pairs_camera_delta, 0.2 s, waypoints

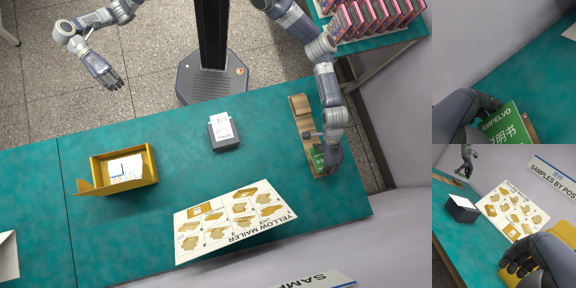R -397 -255 1062, 31 46 83, 65 53 -54, 45, tips 15 17 125, 21 77 125, 4 77 125, -12 78 122, -27 80 110. L 422 60 1071, 1 20 98, -29 -94 19, 96, tips 15 11 123, 21 -105 124, 4 -105 125, -13 -105 121, -28 -100 104. Base. Camera 1937, 0 -19 -98

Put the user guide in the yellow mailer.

R: position x=+0 y=+0 z=+0 thumb thumb_x=+0 thumb_y=+0 thumb_z=+0 index index_x=+0 index_y=+0 index_z=+0 middle middle_x=+0 middle_y=+0 middle_z=+0 ring ring_x=+0 ring_y=+0 ring_z=+0 little little_x=+0 little_y=+0 little_z=+0 | L: position x=-36 y=-39 z=-8 rotation rx=+0.6 ry=+1.0 rz=+4.9 grip=-9 thumb thumb_x=+0 thumb_y=-15 thumb_z=+3 index index_x=+0 index_y=+8 index_z=+3 middle middle_x=+0 middle_y=+3 middle_z=+1 ring ring_x=+0 ring_y=+3 ring_z=+1 little little_x=+0 little_y=-1 little_z=-1 | base forward=+0 left=+0 turn_left=+0.0
